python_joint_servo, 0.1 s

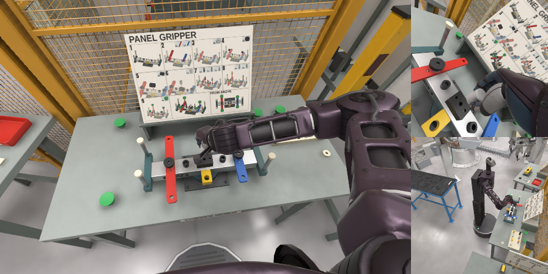R joints 76 40 -108 120 27 -63 81, 450 -54 157, 1 -1 -100, 94 33 1, 19, tips 13 22 104, 20 53 105, 5 53 105, -8 35 47, -18 35 43. Torso joints 810. Base. Head -8 55. Camera 123 -12 692, 57 -8 -82, -14 -99 0
arm.servo_j([1.320, 0.699, -1.877, 2.097, 0.475, -1.094, 1.413])
arm.gripper.move(0.019)
arm.move_thumb(0.013, 0.022, 0.104)
arm.move_index(0.020, 0.053, 0.105)
arm.move_middle(0.005, 0.053, 0.105)
arm.move_ring(-0.008, 0.035, 0.047)
arm.move_little(-0.018, 0.035, 0.043)
torso.move(0.810)
base.move(0.000, 0.000, 0.000)
head.move(-0.141, 0.959)

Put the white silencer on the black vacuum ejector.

arm.servo_j([1.281, 0.680, -1.902, 2.046, 0.423, -1.054, 1.428])
arm.gripper.move(0.004)
arm.move_thumb(0.015, 0.040, 0.098)
arm.move_index(0.018, 0.043, 0.102)
arm.move_middle(0.005, 0.044, 0.101)
arm.move_little(-0.018, 0.035, 0.042)
head.move(-0.139, 0.959)
